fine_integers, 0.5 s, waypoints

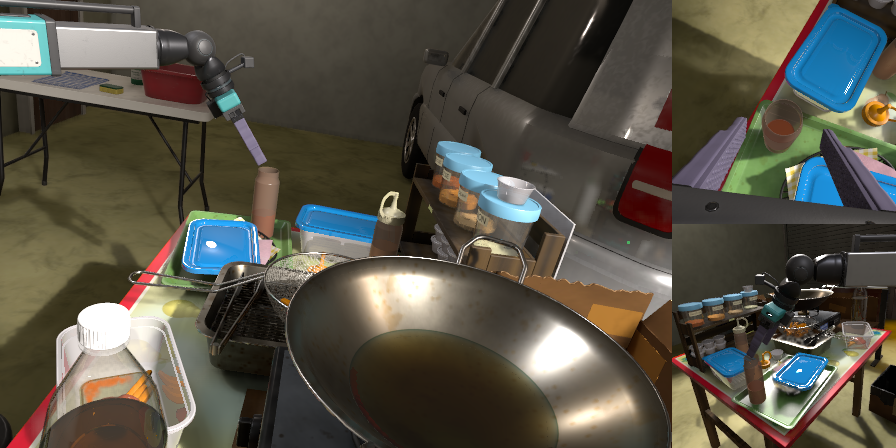R 747 436 222, 54 15 -83, 26 -96 -1, 84. Camera 820 -769 565, 11 92 -38, 99 -5 16
74708,43596,22169,-29033,-3851,-8821,8410

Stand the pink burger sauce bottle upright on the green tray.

74404,43549,23159,-29041,-3850,-8817,8410
